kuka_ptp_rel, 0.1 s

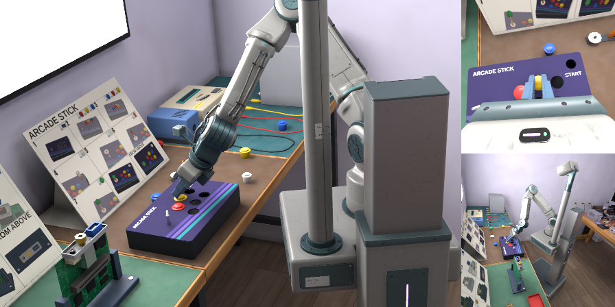R joints -23 46 62 133 -120 46 -68, 222 469 80, 30 53 -79, 88 -48 0, 13. Torso joints 495. Base. Camera -1238 284 867, 90 3 -43, -1 -100 -9

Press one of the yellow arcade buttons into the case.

; hold
